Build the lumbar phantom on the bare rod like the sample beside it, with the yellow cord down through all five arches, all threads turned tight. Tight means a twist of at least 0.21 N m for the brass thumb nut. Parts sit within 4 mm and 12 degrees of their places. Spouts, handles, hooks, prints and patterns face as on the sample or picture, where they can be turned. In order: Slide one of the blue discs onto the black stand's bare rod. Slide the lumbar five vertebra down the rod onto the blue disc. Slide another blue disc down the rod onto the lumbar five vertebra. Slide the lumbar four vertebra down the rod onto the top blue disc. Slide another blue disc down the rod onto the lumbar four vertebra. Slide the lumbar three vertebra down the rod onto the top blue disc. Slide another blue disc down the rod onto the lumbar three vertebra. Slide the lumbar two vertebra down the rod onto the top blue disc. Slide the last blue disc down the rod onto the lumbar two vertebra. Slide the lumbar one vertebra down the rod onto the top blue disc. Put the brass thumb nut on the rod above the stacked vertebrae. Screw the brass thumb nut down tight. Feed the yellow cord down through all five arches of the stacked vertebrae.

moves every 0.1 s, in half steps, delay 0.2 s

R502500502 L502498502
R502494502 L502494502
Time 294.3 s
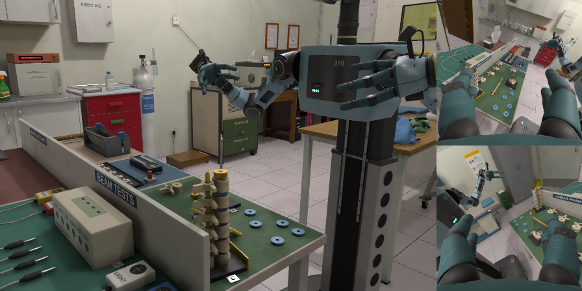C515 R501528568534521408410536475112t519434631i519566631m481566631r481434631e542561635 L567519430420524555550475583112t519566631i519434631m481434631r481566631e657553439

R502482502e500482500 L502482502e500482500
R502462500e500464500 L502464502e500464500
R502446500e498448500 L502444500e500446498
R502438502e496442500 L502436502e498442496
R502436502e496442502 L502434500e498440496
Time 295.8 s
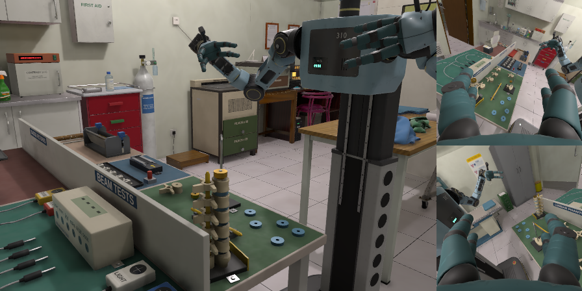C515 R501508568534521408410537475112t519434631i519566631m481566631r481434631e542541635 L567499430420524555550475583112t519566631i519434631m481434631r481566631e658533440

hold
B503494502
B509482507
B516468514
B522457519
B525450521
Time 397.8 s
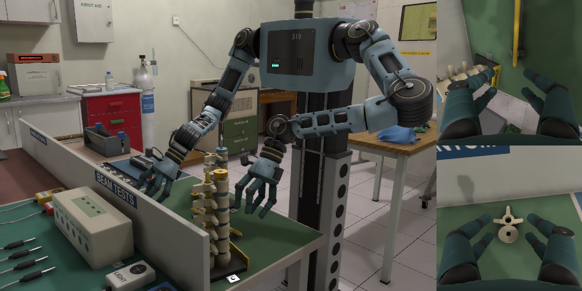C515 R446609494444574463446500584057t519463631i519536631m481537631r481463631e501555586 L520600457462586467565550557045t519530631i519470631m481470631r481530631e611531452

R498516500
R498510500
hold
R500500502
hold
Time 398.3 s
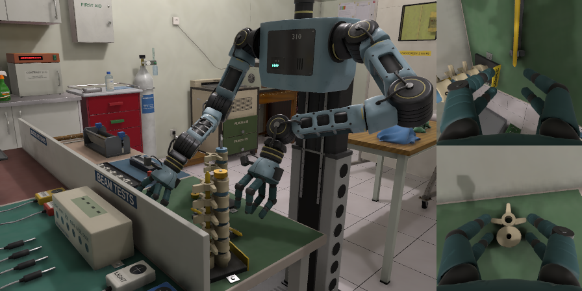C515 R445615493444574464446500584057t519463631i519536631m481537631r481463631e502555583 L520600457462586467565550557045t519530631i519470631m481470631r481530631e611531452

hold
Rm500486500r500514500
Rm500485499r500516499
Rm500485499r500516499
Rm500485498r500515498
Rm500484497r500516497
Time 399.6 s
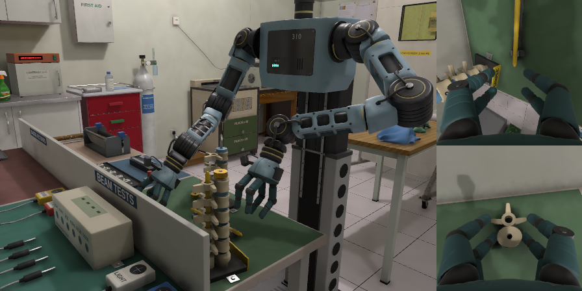C515 R445615493444574464446500584057t519463631i519536631m481527632r481474632e502555583 L520600457462586467565550557045t519530631i519470631m481470631r481530631e611531452

R542406511500496500500
R560396515500496502500
R572394517500494502500e505510534
R578392519498494502500e506508528
R580392519498494502500e504506520
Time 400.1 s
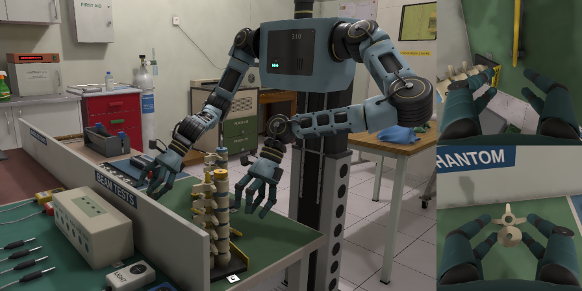C515 R450600495444574462444500583057t519463631i519537631m481527632r481474632e501556589 L520600457462586467565550557045t519530631i519470631m481470631r481530631e611531452

R582392519e506504510
R582392519500494502500
R582392517500494502500
R582392517500494502500
R582392517500494502500
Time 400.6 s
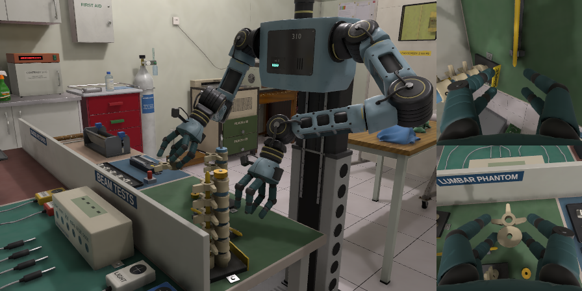C515 R467577498445573459441501581057t519463631i519537631m481527632r481474632e502558594 L520600457462586467565550557045t519530631i519470631m481470631r481530631e611530452

R582398519e507496462
R582424519500496500500e509498468
R578456519
R566484515
R552496513
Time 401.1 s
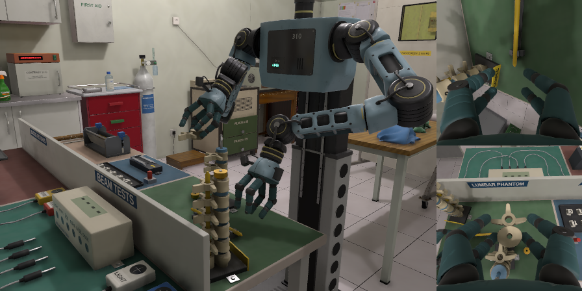C515 R484556501446572457437500578057t519463631i519537631m481527632r481474632e505558589 L520600457462586467565550557045t519530631i519470631m481470631r481530631e611531452

R530500506500500500500
R514500504
hold
hold
hold
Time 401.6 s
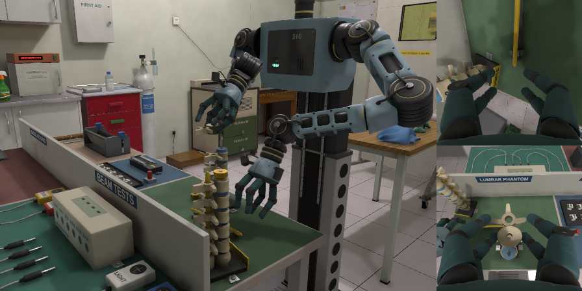C515 R494554503446572456437500578057t519463631i519537631m481527632r481474632e508559588 L520600456462586467565550557045t519530631i519470631m481470631r481530631e611531452

R518500516500504500500
R532502527500506500500
R540506531500508500500e528512512
R536508529500506500500e538514513
R522512518e540514513
R510516510500502500500e536512515
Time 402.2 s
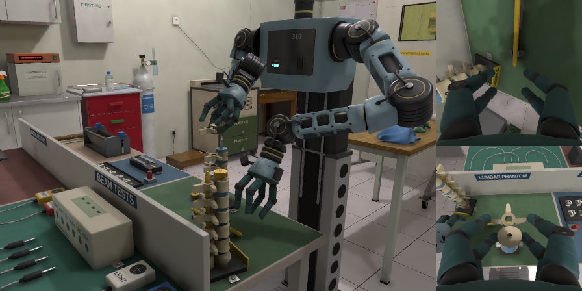C515 R498554506445572458439500579057t519463631i519537631m481527632r481474632e510560589 L520600456462586467565550557045t519530631i519470631m481470631r481530631e611531452

R502522504e534512517
R500530502
R502544504
R502552504
R502546504
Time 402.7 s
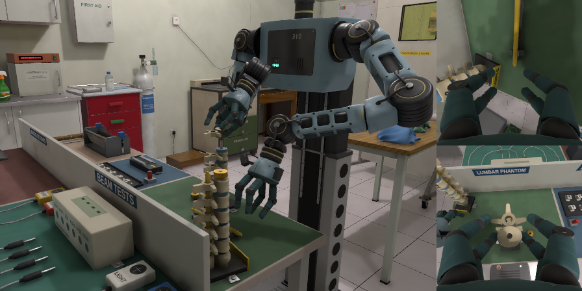C515 R501558508444572459441500580057t519463631i519537631m481527632r481474632e518562592 L520600456462586467565550557045t519530631i519470631m481470631r481530631e611531452

R500532504
R500518502
hold
hold
hold
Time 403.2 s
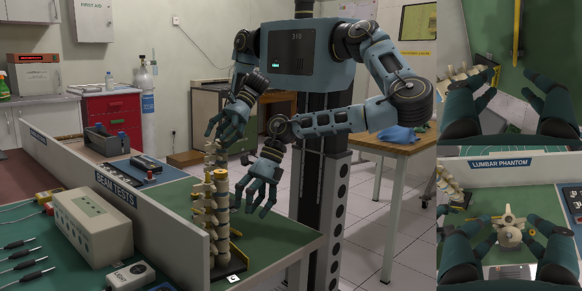C515 R501567508444572459441500580057t519463631i519537631m481527632r481474632e519563597 L520600457462586467565550557045t519530631i519470631m481470631r481530631e611531452

Rm500492498r500508498
Rm500499500r500499500
Rt500498500i500502500m500502500r500498500
Rt500495500i500505500m500504500r500496500
Rt500494500i500506500m500512499r500488499
Rt500499500i500502500m500513499r500486499
Rt500501500m500509499r500490499
Rm500503500r500496500
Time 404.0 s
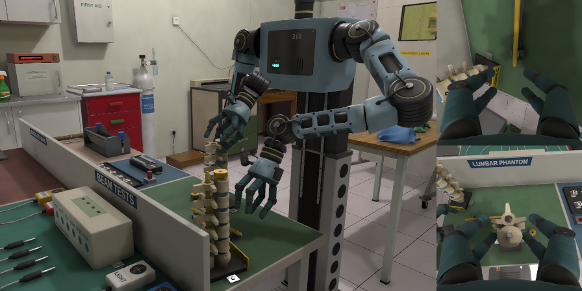C515 R501567508444572459441500580065t519459631i519540631m481532632r481469632e519563597 L520600456462586467565550557045t519530631i519470631m481470631r481530631e611531452

hold
hold
R500472504
R498446504
R486426502500494500500e483490462
R468426497502484500500
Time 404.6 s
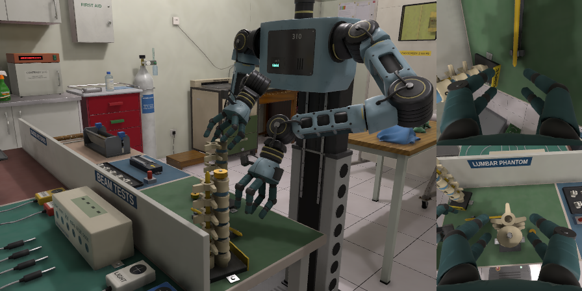C515 R501567508444572459441500580064t519460631i519540631m481540631r481460631e519563597 L520600456462586467565550557045t519530631i519470631m481470631r481530631e611531452

R440446495504472498500
R420472493504462498500
R406492492504456498500
R402498492504454498500e435482531
R402500494504452498500
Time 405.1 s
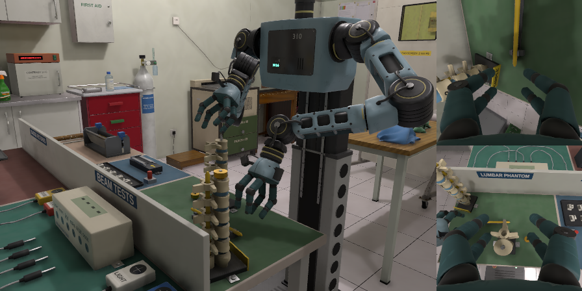C515 R493554507451574453430499572064t519460631i519540631m481540632r481460631e513561592 L520600456462586467565550557045t519530631i519470631m481470631r481530631e611531452

R404504496504452498500
R412518501504452498500
R426534509502454498500
R454562525502460498500
R481588540502466498500
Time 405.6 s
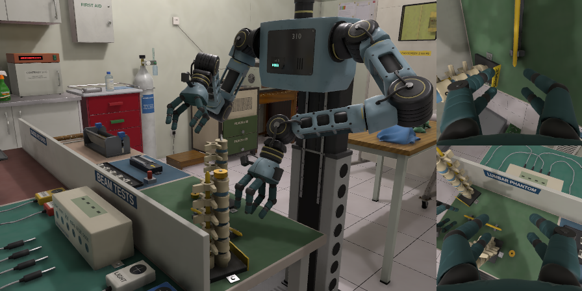C515 R472555505471576442410499543064t519460631i519540631m481540632r481460631e500557598 L520600457462586467565550557045t519530631i519470631m481470631r481530631e611530452

R513608550502474498500
R533614555502482498500
R543616555502488500500
R547616555502490500500
R547616555502488500500
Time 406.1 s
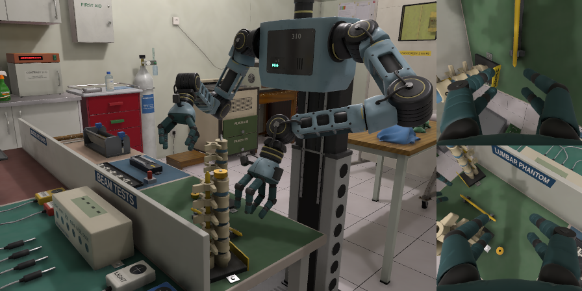C515 R469573512487578438402500520064t519460631i519540631m481540632r481460631e502557613 L520600457462586467565550557045t519530631i519470631m481470631r481530631e611530452

R545612553502488498500
R539596547502490498500
R529572536500494500500
R520544522500496500500
hold
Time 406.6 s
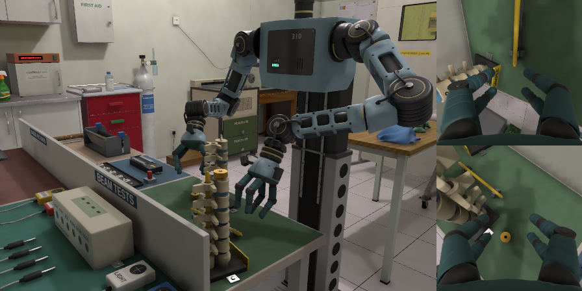C515 R478597523492578438401500512064t519460631i519540631m481540632r481460631e512557627 L520600457462586467565550557045t519530631i519470631m481470631r481530631e611530452

hold
hold
hold
R500514498t500505501i500494500m500495500r500505500
R500530492t500505501i500490500m500490500r500510500
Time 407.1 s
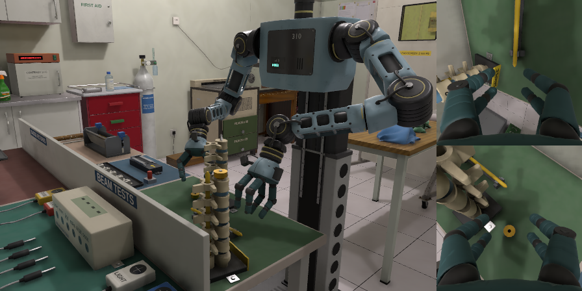C515 R481603526494579438401500510064t519460631i519540631m481540632r481460631e514557630 L520600457462586467565550557045t519530631i519470631m481470631r481530631e611531452

R498546488t500505500i500495500m500495500r500505500
R498548488t500505500i500495500m500495500r500505500
R500542490t500501499m500498499
R500534494t500509498i500484497m500484497r500516497e496504486
R500526496t500501499i500498499m500498499r500502499e494502490
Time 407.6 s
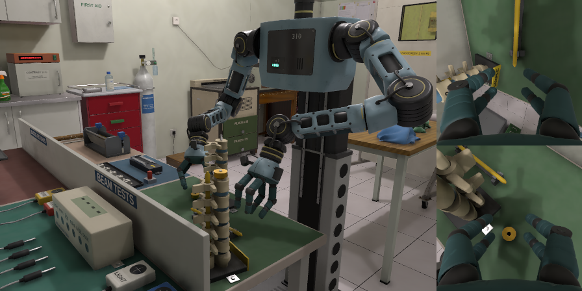C515 R480610523494579438401500510050t519467631i519533631m481533632r481467632e514558627 L520600457462586467565550557045t519530631i519470631m481470631r481530631e611531452

R500518498t500513498i500482496m500482496r500518496
R500510498t500499501i500505501m500505501r500495501
hold
Rm500510502r500490502
Rm500505501r500495501
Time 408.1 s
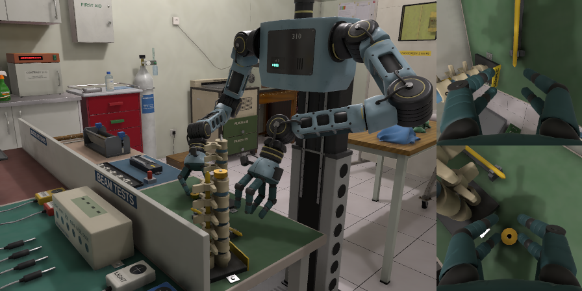C515 R480615522494579438401500510032t519474630i519523630m481523630r481476630e514558626 L520600457462586467565550557045t519530631i519470631m481470631r481530631e611531452

Rt500499500m500502500r500498500
hold
Rm500488500r500512500
Rm500486499r500514499
Rm500486498r500514498
Rm500486497r500515497
Rm500485496r500516496
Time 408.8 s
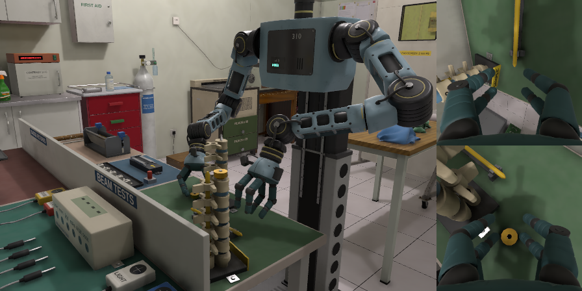C515 R480615522494579438401500510043t519470631i519530631m481523631r481477631e514559625 L520600457462586467565550557045t519530631i519470631m481470631r481530631e611531452

Rm500485496
hold
hold
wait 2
R502476502
R502450502
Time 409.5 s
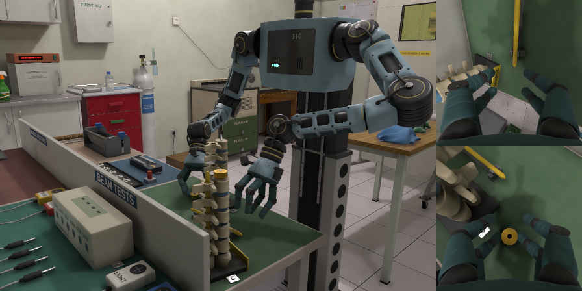C515 R480615522494579438401500510043t519470631i519530631m481521632r481480632e514559625 L520600457462586467565550557045t519530631i519470631m481470631r481530631e611531452

R500418502
R500398502
R502382502
R502374502
R502368500500498500500
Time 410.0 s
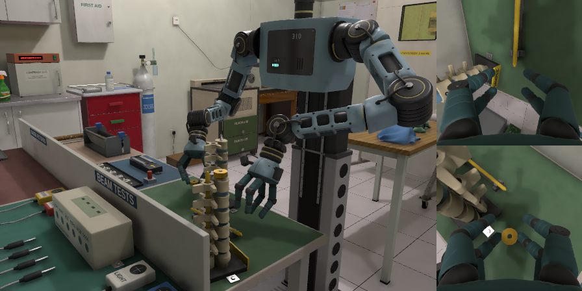C515 R480602522493579438401500510043t519470631i519530631m481521632r481480632e513558627 L520600457462586467565550557045t519530631i519470631m481470631r481530631e611531452

R500366500
R502366500
R506370498500496500500
R522386478500490500500
R543406457500482500500
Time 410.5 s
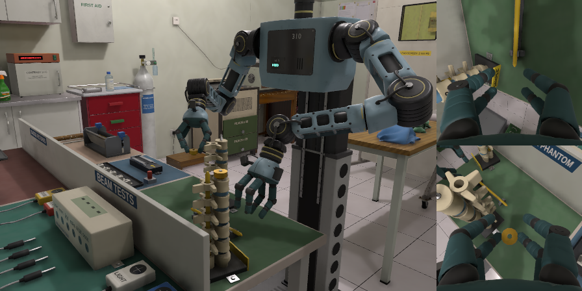C515 R480574522494579438400500510043t519470631i519530631m481521632r481480632e506556626 L520600457462586467565550557045t519530631i519470631m481470631r481530631e611531452

R559430437500476500500
R565448431500476500500
R565458431500480500500
R561464435
R559478437
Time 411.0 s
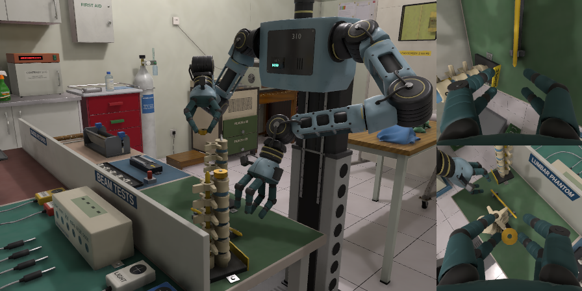C515 R490557512502579439400499497043t519470631i519530631m481521632r481480632e498556611 L520600457462586467565550557045t519530631i519470631m481470631r481530631e611531452

R557492441
R549500451
R537502465
R522500482
hold
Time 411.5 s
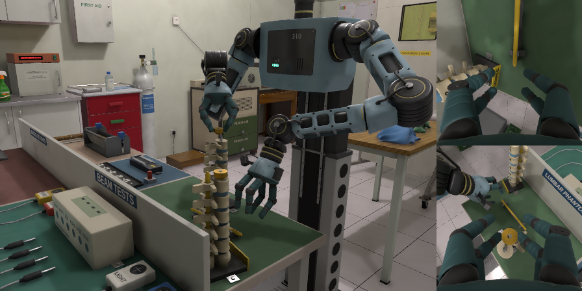C515 R501554499504579439400500493043t519470631i519530631m481521632r481480632e498556595 L520600456462586467565550557045t519530631i519470631m481470631r481530631e611531452

hold
hold
hold
hold
R500500518
R497502536
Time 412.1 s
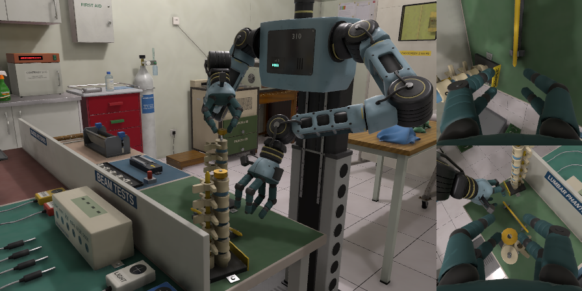C515 R503554497504579439400500493043t519470631i519530631m481521632r481480632e499556593 L520600457462586467565550557045t519530631i519470631m481470631r481530631e611530452

R497504550
R499506554500498498500e495502550
R499508542
R500512528
R500514514
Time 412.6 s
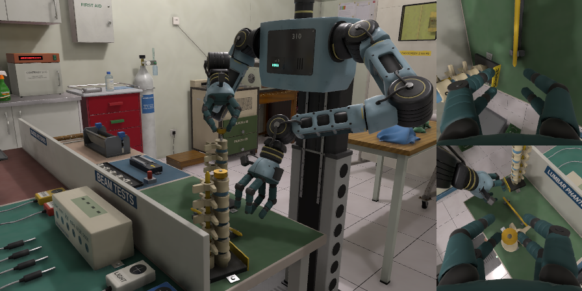C515 R503555505504579438400500493043t519470631i519530631m481521632r481480632e499557599 L520600457462586467565550557045t519530631i519470631m481470631r481530631e611530452

R500516506
R500518504
R500518502
R502512502
hold
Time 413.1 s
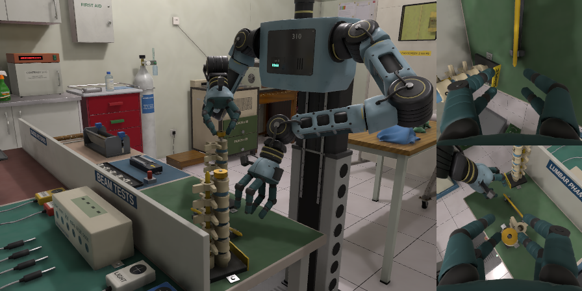C515 R502559507505579439400501492043t519470631i519530631m481521632r481480632e500557604 L520600456462586467565550557045t519530631i519470631m481470631r481530631e611531452

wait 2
R500500502m500492498r500508498
Rm500501500r500501500
Rt500498500i500502500m500502500r500498500
Rt500496500i500504500m500504500r500496500
Rt500499500i500501500
Rt500501500
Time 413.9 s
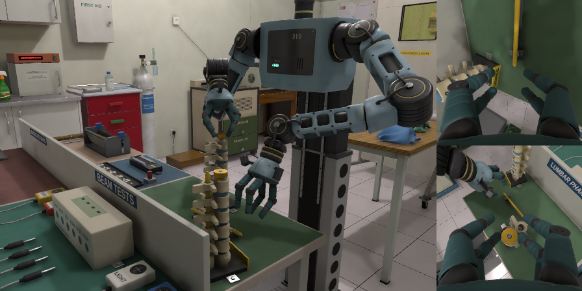C515 R503560507505579439400501492045t519469631i519530631m481523632r481478632e500557605 L520600457462586467565550557045t519530631i519470631m481470631r481530631e611531452

R502498502m500508499r500492499
Rm500507499
Rm500505499r500495499
hold
hold
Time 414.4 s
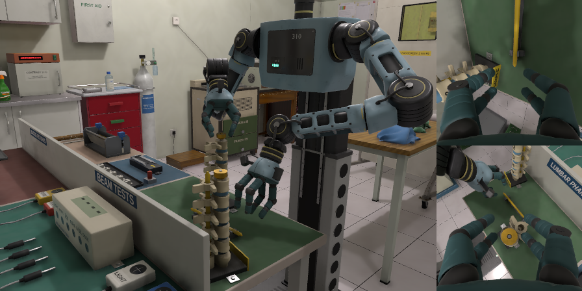C515 R503560507505579439400501493046t519469631i519531631m481530631r481470632e500557605 L520600457462586467565550557045t519530631i519470631m481470631r481530631e611531452

hold
R500480504502496502500t500504499i500494499m500494499r500506499 L500500502t500488500i500512500m500512500r500488500
R498464504504484506500t500515496i500478494m500478494r500522494
R490464508512452514500t500507499i500490498m500490498r500510498 L502502502t500492500i500508500m500508500r500492500
R482480510520418522500t500498501i500503501m500503501r500497501 L502504502t500496499i500506499m500506499r500494499
R478492510526394528500 Lt500498500i500503500m500502500r500498500
R478496508528384530500e413422447 L500504502t500496499i500506499m500506499r500495499
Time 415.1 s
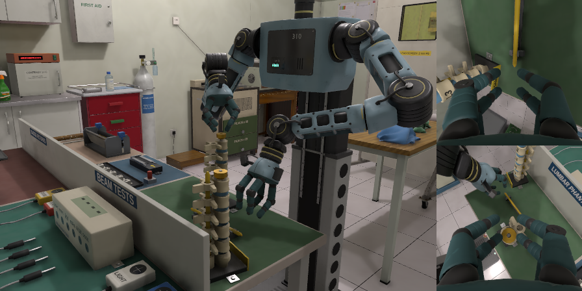C515 R502556507508580441401498483022t519479629i519518628m481518628r481483628e497555602 L520600457462586467565550557024t519519631i519479631m481480631r481520631e611531452

R482496504528382530500r500496501e405398444 L500504502t500501500i500499500m500499500r500501500
R486496502527382532500e407378443 L502504502t500497499i500506498m500506498r500494498
R490496500525382532500e421368437 L502504502t500501501i500499501m500499501r500501501
R492498500524382530500e443372433 L502504500m500499501
R496500494516378528500e467394433 L502506500
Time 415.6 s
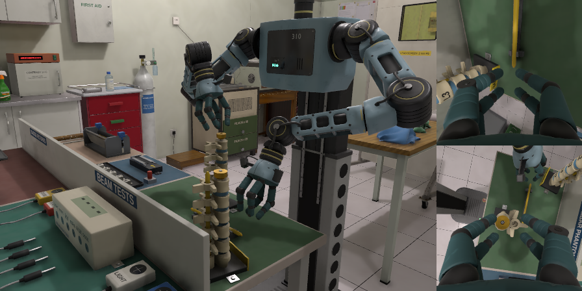C515 R499555509525593474447490416039t519473631i519527631m481527631r481473631e478538591 L520601457462586467565550557018t519517630i519483630m481484630r481517630e611531453

R500500490508374524500e483410440 L502506500
R506500486498368520500e495434452 L502506502
R510500484492366516500e501454462 L502506502
R516502486488364512500e504470470 L502506504
R518502488486364510500 L500506504
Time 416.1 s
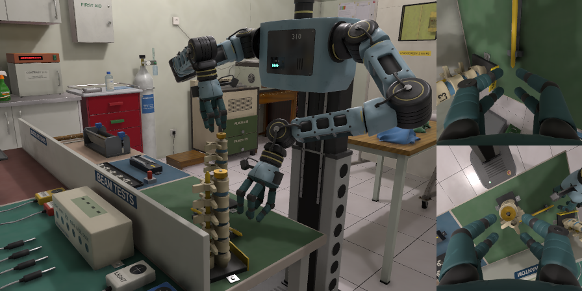C515 R497556508514599503535498406039t519472631i519527631m481527631r481473631e470516579 L520603456462586467565550557019t519518631i519483631m481483631r481517631e611532453

R522502492486364510500 L500506502
R524502496488364510500 L500506502
R524502502490362508500 L502506502
R524502504494362504500
R522504510498362502500 L500504502
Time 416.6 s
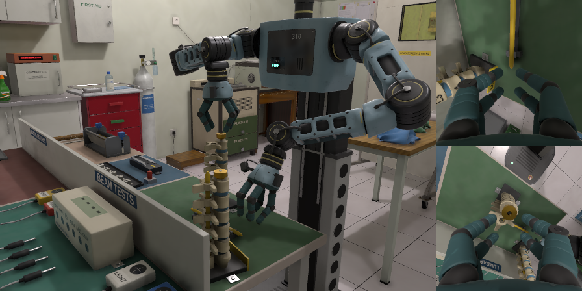C515 R501556505503600502598498479039t519472631i519527631m481527631r481473631e471511574 L520604456462586467565550557019t519518631i519483631m481483631r481517631e610532453

R520504512500362500500 L500504502500500498500
R518502516500362500500 L500504502
R514504518500366498500
R510512520498380500500e492488512 L500502502
R508520520498396500500e494496512
